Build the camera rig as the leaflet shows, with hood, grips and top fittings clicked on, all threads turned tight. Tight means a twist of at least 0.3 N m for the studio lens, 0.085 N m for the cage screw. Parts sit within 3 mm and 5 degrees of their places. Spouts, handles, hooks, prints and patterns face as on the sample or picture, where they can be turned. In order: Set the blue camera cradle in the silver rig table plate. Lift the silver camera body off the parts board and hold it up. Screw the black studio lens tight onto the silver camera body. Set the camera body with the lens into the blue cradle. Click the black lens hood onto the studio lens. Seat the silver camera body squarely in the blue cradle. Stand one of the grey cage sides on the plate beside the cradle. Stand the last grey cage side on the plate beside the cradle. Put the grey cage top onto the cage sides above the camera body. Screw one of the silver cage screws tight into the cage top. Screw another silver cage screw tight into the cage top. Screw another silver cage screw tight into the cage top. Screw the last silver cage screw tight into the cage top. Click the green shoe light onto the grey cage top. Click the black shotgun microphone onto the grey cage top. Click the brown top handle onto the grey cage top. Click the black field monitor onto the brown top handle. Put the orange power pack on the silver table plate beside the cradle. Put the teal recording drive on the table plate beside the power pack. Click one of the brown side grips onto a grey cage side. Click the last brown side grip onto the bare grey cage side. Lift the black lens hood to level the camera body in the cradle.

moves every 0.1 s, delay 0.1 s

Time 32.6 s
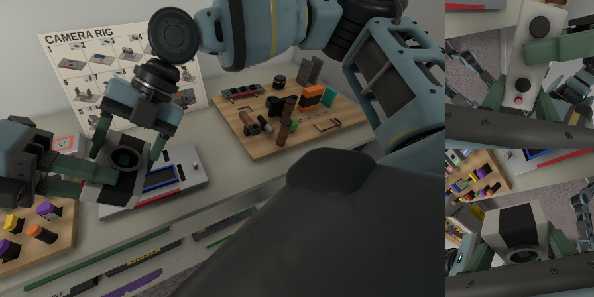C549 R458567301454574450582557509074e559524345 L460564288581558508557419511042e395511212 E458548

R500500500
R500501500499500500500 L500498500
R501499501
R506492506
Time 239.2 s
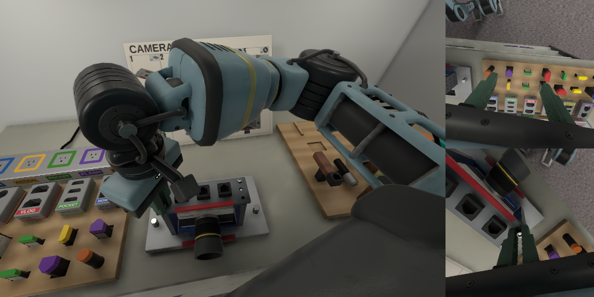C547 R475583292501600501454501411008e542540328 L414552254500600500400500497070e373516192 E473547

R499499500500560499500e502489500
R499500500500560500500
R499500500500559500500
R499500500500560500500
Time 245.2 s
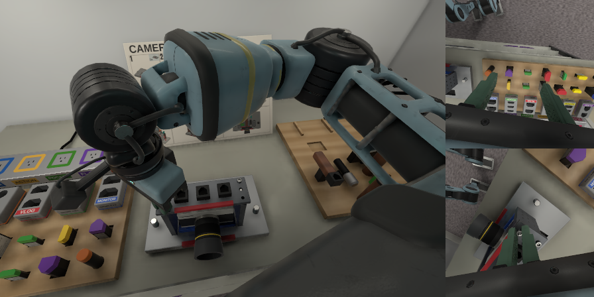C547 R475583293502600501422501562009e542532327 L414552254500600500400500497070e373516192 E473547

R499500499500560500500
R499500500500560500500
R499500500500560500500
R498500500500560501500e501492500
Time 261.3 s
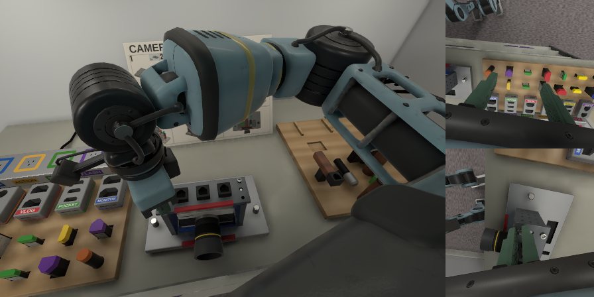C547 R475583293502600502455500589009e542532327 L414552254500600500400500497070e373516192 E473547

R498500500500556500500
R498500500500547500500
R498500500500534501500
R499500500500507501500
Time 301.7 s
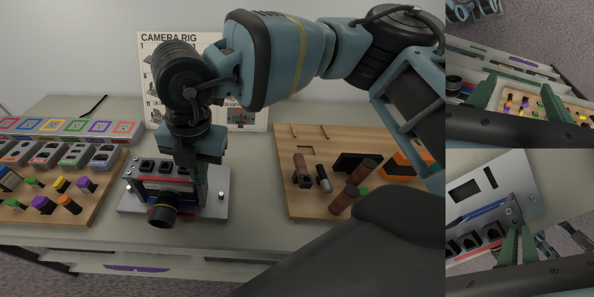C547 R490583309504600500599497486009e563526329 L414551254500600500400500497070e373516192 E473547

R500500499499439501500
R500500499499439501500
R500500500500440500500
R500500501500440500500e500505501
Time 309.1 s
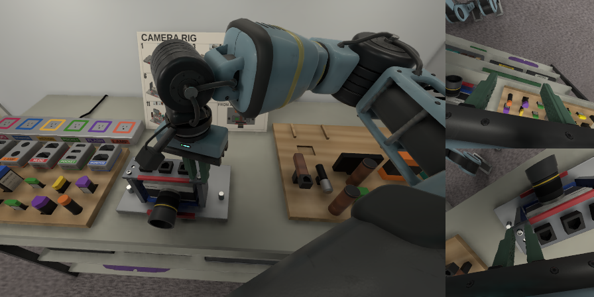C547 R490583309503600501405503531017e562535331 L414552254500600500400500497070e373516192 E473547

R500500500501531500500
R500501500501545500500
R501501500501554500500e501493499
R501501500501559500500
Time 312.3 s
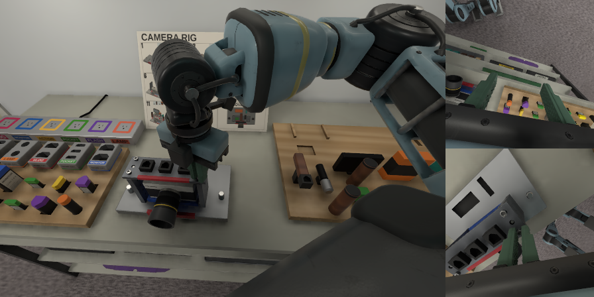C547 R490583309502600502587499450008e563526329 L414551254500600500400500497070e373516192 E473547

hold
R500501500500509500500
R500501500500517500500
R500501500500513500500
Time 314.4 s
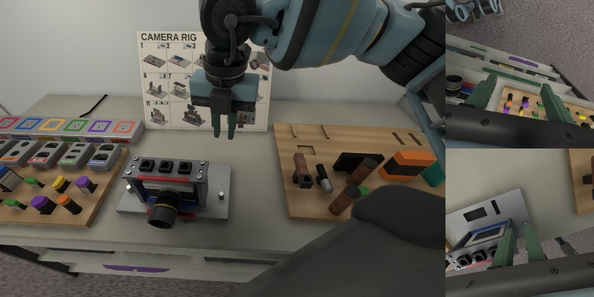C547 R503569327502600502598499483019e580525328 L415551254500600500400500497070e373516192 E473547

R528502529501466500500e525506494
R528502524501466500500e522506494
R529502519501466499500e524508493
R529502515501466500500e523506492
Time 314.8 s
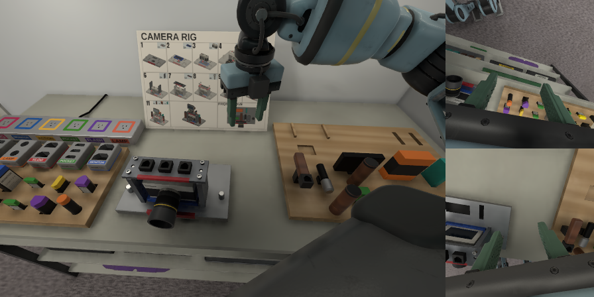C547 R517571341501600502592498538058e591528325 L415551254500600500400500497070e373516192 E473547

R529503513501466500500
R529502513501466500500
R529501510501466499500
R529501507501467499500
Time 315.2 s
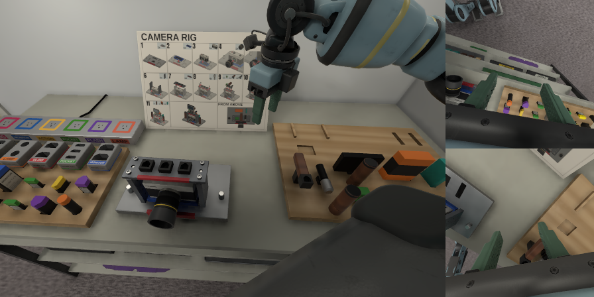C547 R528572347500600502567499574058e601531322 L415551254500600500400500497070e373516192 E473547

R529501502501467499500
R530501497500467499500
R530501492500466500500
R530501489500466500500
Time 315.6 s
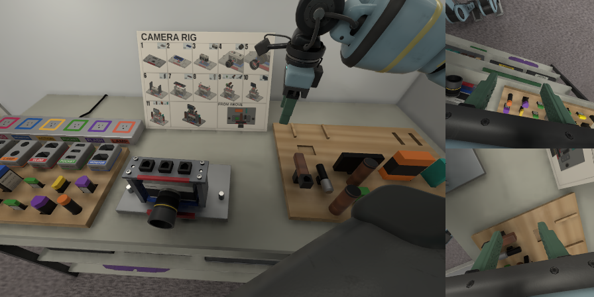C547 R542572349500600501518499598058e611534317 L415551254500600500400500497070e373516192 E473547

R530501488501466499500e525502479
R530500487501467499500
R530500484500466499500
R531501480500466499500
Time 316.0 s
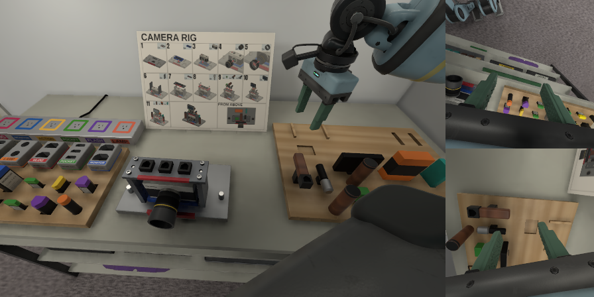C547 R555573344499600501469499595058e622536308 L414551254500600500400500497070e373516192 E473547

R531500474500467499500
R531500469500467499500
R531500465500466499500
R531501464500466499500
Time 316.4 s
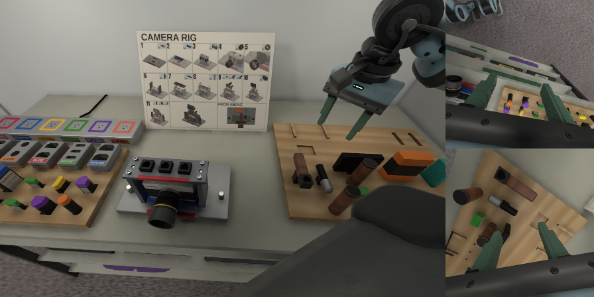C547 R568573333499600500427499568058e633539296 L414551254500600500400500497070e373516192 E473547

R531506464500467499500e523511458
R530514465499468499500e520514455
R525530471499473499500e517513455
R518543479500480499500e512510460
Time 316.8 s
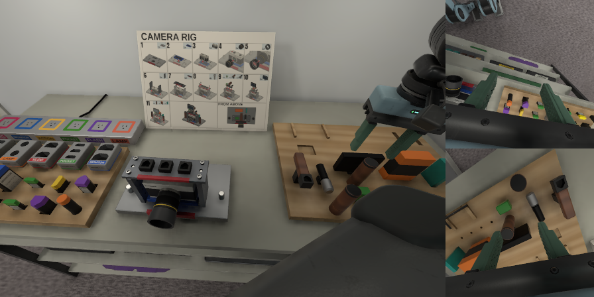C547 R582575317500600499403500525058e643543276 L415551254500600500400500497070e373516192 E473547

R510545489500489499500e507505473
R504539496500495500500e504501486
R501530499e501500494
R501522500500500500500
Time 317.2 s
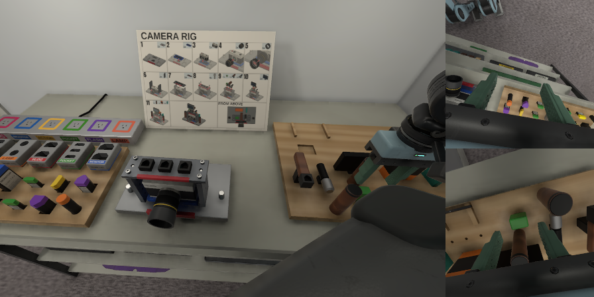C547 R587591311501600499400501506058e647545264 L415550254500600500400500497070e373516192 E473547

R501512500
hold
hold
hold
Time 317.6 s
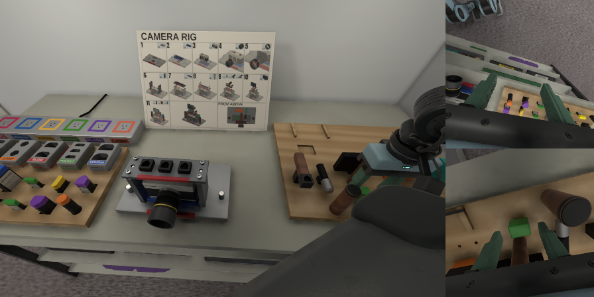C547 R587599311500600499400500505058e647545263 L415551254500600500400500497070e373516192 E473547

R500508502500500499500
R501515504499500499500
R501516503499500499500
R501512502
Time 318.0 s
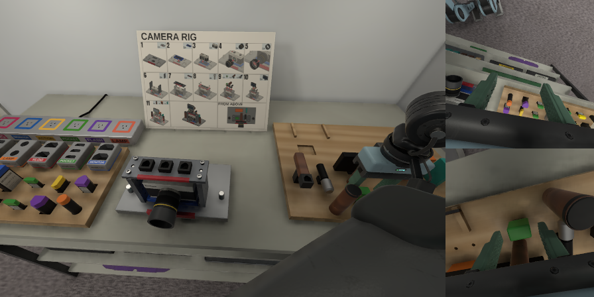C547 R587602312501600498400501505058e647545264 L415551254500600500400500497070e373516192 E473547

R500507500
hold
hold
R500500500500500500460
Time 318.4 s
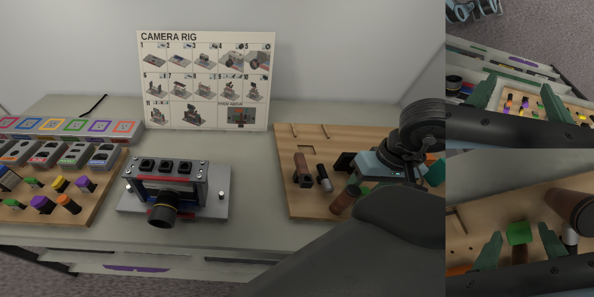C547 R587606312502600498400502505058e647544265 L415551254500600500400500497070e373516192 E473547

R500500500500500500460
R500500500500500500460
R500500500500500500464
hold
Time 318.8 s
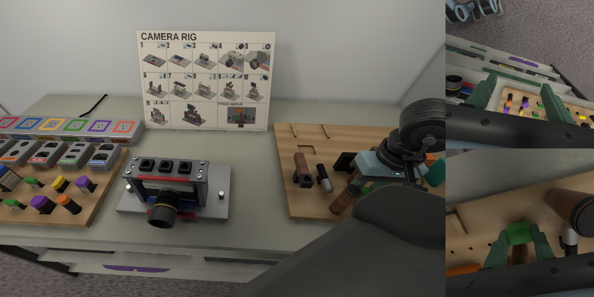C547 R587606312502600498400502505035e647544265 L415551254500600500400500497070e373516192 E473547

hold
R500487500
R500473500e500503499
R499459500e500505503
R498450500500502500500
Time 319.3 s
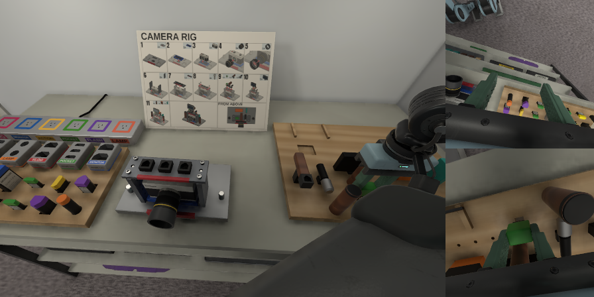C547 R587598312502600498400502505035e647545264 L415551254500600500400500497070e373516192 E473547

R491444502500509500500
R484446503499516500500
R475459505499524501500
R470477507500530501500
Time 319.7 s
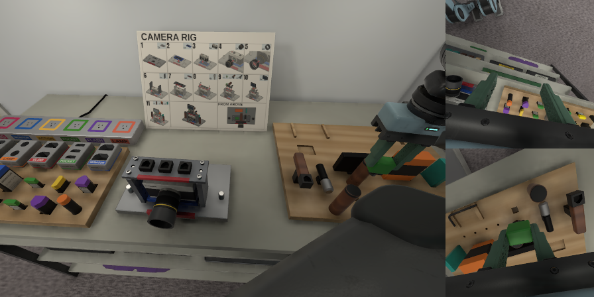C547 R582575313502600498402502522035e645544272 L415551254500600500400500497070e373516192 E473547

R467491508500533500500
R466499508500533500500
R465501508500533501500
R463500507500533501500
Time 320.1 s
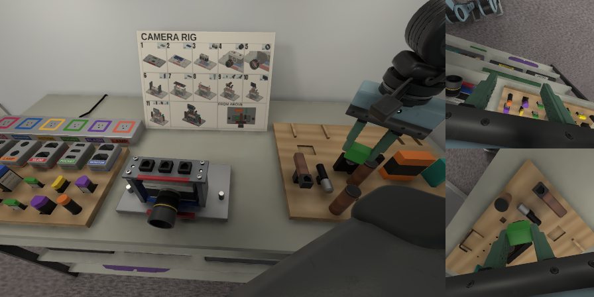C547 R568572317502600499424502565035e638539288 L415551254500600500400500497070e373516192 E473547

R462499505500533501500
R460498504500533501500e472490532
R459498504500533501500e470487531
R458497504500533500500
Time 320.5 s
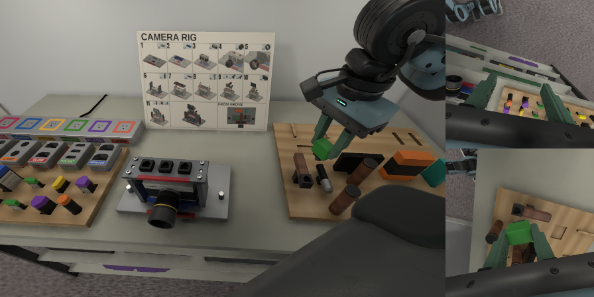C547 R552571319501600499463501593035e627537303 L414551254500600500400500497070e373516192 E473547

R457497503500533500500
R456496501500533501500
R454495500500533501500
R453494500500533500500e455485523
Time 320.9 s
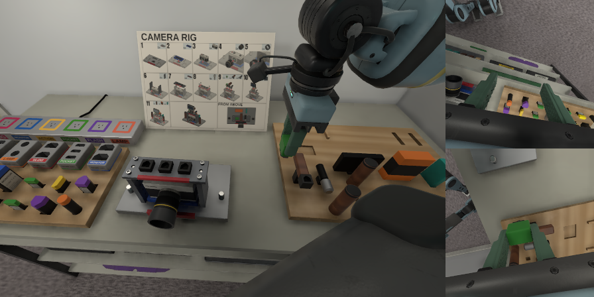C547 R533570320501600500511500599035e611532316 L415551254500600500400500497070e373516192 E473547

R451494499500533500500e453484520
R450494499500533500500e451483516
R449493498500533500500
R449492497500533501500
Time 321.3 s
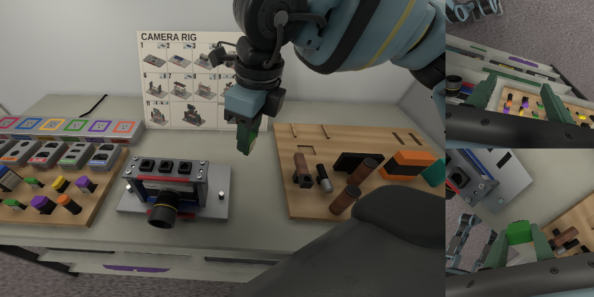C547 R512567319502600501557499582035e590525325 L415551254500600500400500497070e373516192 E473547

R447492496500533501500
R445491496500532500500
R443490495500532500500
R443490494500532500500
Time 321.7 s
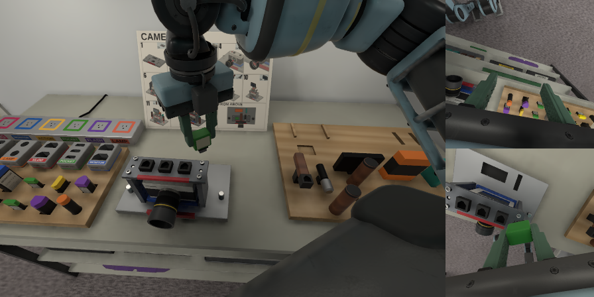C547 R489563318502600501588498547035e567519328 L415551254500600500400500497070e373516192 E473547

R444492494499532500500
R449496495500529500500
R460507496500522500500e463495488
R474519498500514501500e477503494
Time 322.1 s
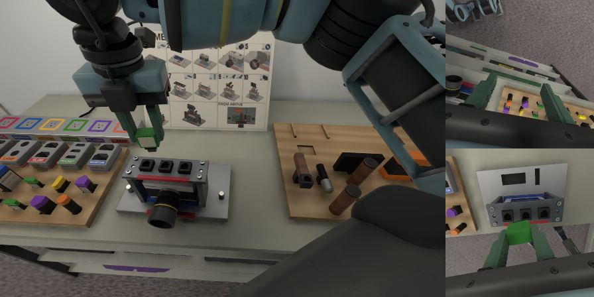C547 R468561316503600501600497508035e543514323 L415551254500600500400500497070e373516192 E473547

R488523500500508501500
R497520500
R500511500
hold
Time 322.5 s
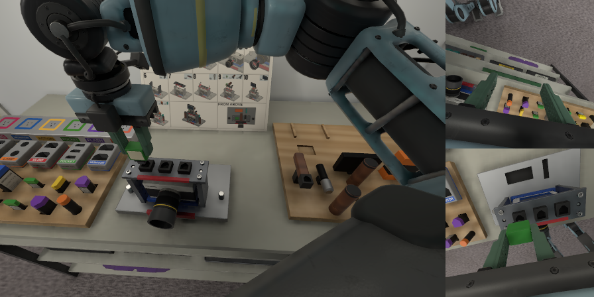C547 R461570315502600501600498494035e537517322 L415551254500600500400500497070e373516192 E473547

hold
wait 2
R501501502501500499500
R501503503
R500505502501501500500
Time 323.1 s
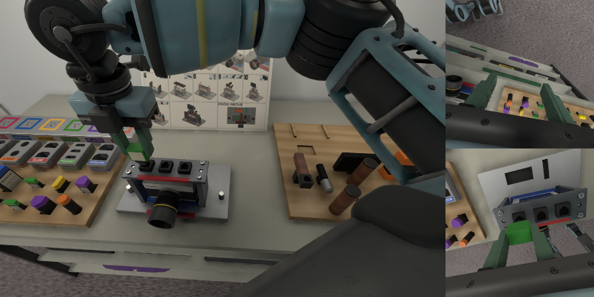C547 R461570315502600502600498494035e537517322 L415551254500600500400500497070e373516192 E473547

R500506501
R500505501
R500505500
R500505500
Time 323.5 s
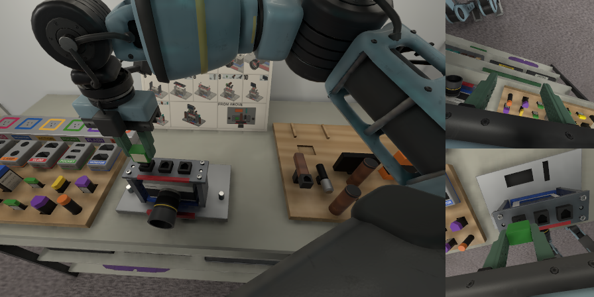C547 R461572316502600503600498493035e537518322 L415551254500600500400500497070e373516192 E473547

R501506500
R501508500
R500510500
R500511500
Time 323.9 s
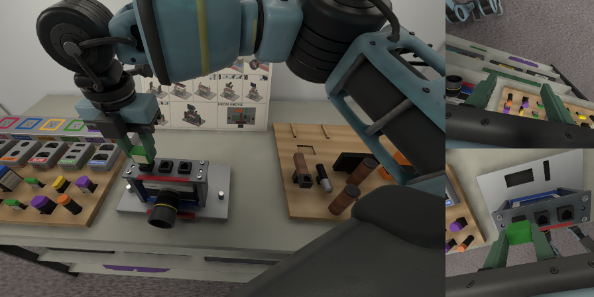C547 R461573316502600503600498493035e537519323 L414551254500600500400500497070e373516192 E473547

R500512501
R500514501
R500516501
R500518501
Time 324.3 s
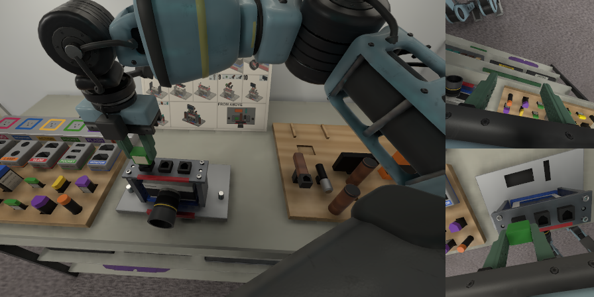C547 R461574316502600503600498493035e537519323 L414551254500600500400500497070e373516193 E473547

R499501501
R500500501
hold
hold
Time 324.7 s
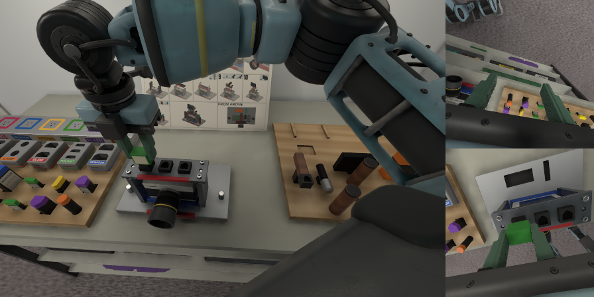C547 R461574316503600502600497493035e537519323 L415551254500600500400500497070e373516192 E473547

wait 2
R500502500
R500504500
R500506500
R500508500
R500510500
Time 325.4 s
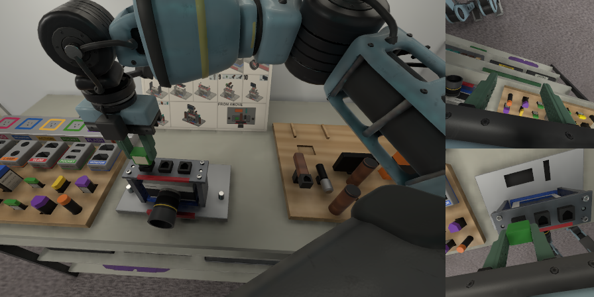C547 R461574316502600503600498493035e537519323 L414551254500600500400500497070e373516192 E473547

R500512500
R500514501
R500516501
R500518501
R500520501
R500522501
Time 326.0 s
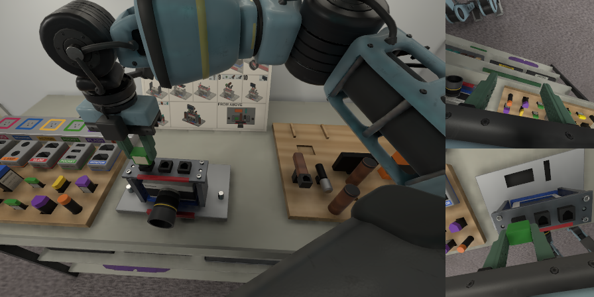C547 R461575317502600503600499493035e537520323 L414551254500600500400500497070e373516193 E473547

R500520501
hold
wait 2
R500511500
R500503500500500500525
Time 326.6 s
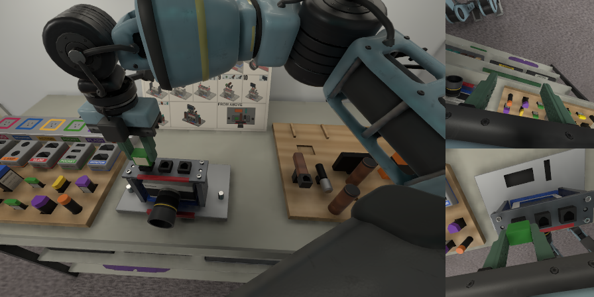C547 R461575317502600503600498493035e537520324 L414551254500600500400500497070e373516193 E473547

R500501500
hold
hold
R500497500
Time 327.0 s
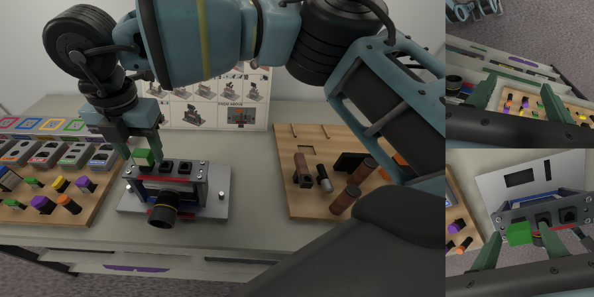C547 R461575316502600503600498493060e537520323 L415551254500600500400500497070e373516192 E473547

R500488500
R502478500
R513473501499499500500
R527475502
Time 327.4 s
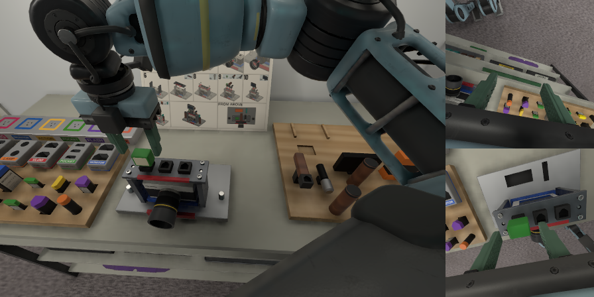C547 R462569316502600503600498493060e538518323 L415551254500600500400500497070e373516192 E473547

R544486504498500500500
R556498505496500500482
R560505506496500500500e560507509
R561507505496499500500e562507504
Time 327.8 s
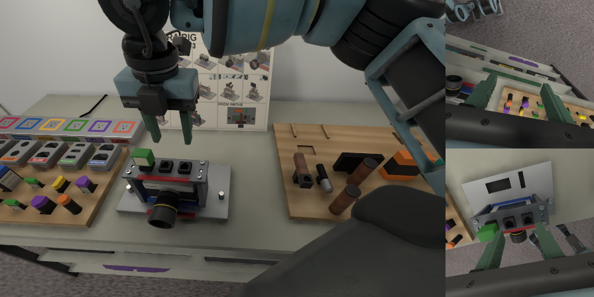C547 R482564318501600498600499493043e554516326 L415551254500600500400500497070e373516192 E473547

R561508504496499500500
R561509505496500500500
R560512505496500500500
R559513505496500500500
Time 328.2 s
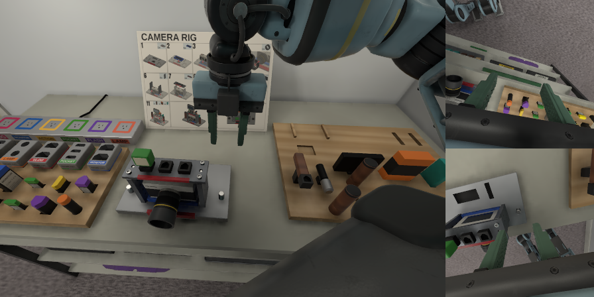C547 R508568320500600492600499494042e581520326 L414551254500600500400500497070e373516192 E473547

R559515505496500499500
R559516505496499499500e553516477
R558517505496499500500e551515472
R558518505497500500500
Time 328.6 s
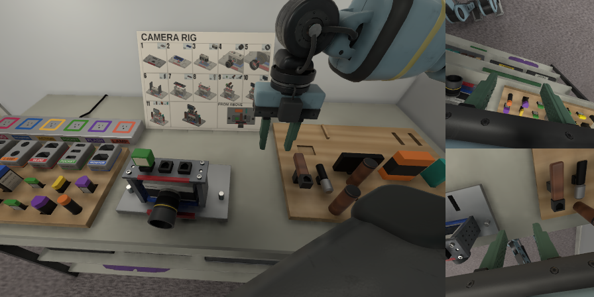C547 R533575322500599486600499495042e606529319 L414551254500600500400500497070e373516192 E473547

R558520505497500500500
R557522505497500499500
R552523505497500499500
R544525504497500500500
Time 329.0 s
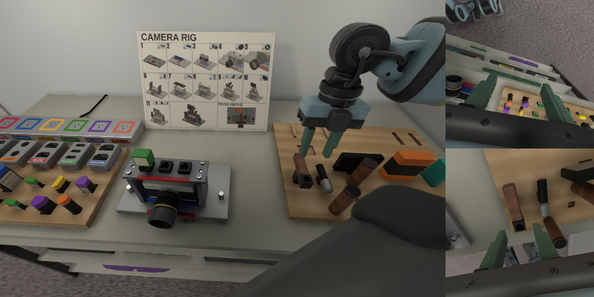C547 R557583324500598481600499495042e626537304 L414551254500600500400500497070e373516192 E473547

R530528503
R517529502499500499500
R507525502
R503519501
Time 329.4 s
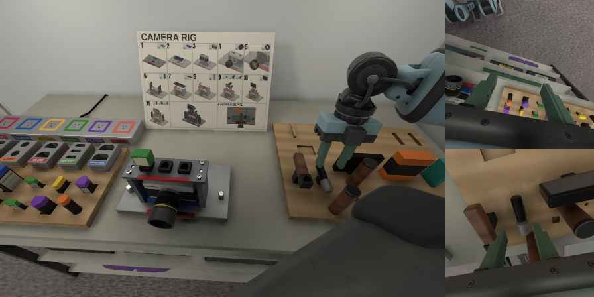C547 R569595325500597478600499495042e634541295 L414551254500600500400500497070e373516192 E473547

R501511500
hold
hold
hold
R499507500
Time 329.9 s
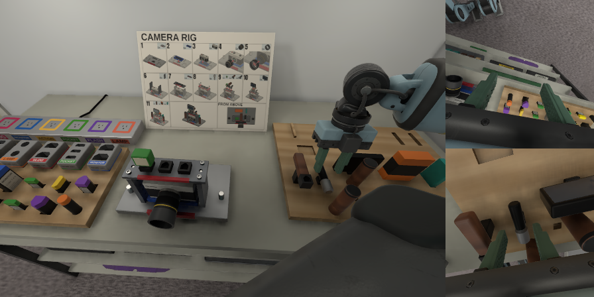C547 R569599325500597478600499495042e634542294 L414551254500600500400500497070e373516192 E473547

R499514500501500501500
R500518501
R501518500
R500515500500500501500
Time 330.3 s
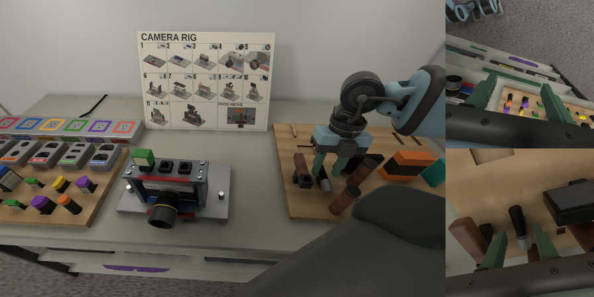C547 R569604325499598478600500495042e634542294 L415551254500600500400500497070e373516192 E473547

R500510500
R500505500
hold
hold
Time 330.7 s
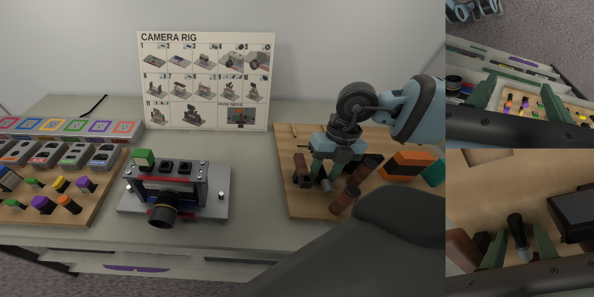C547 R569609325498598478600501495042e634543294 L415551254500600500400500497070e373516192 E473547

R500500500500500500460
R500500500500500500460
R500500500500500500460
hold
hold
